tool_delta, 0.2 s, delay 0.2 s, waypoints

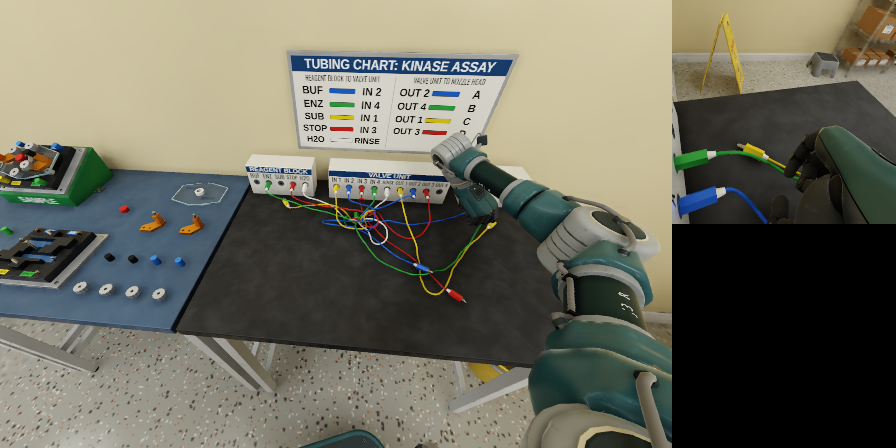R 390 495 505, 20 95 25, 63 7 -77, 10, tips 18 29 107, 18 65 108, 6 43 74, -10 40 66, -21 39 59. Base. Head -14 46. Camera 537, 0 72 69, 100 0 0

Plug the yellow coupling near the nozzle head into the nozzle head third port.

R533540519500500499501t500499500i500501500m500501499r500500500l501499499 B500500500 E499500
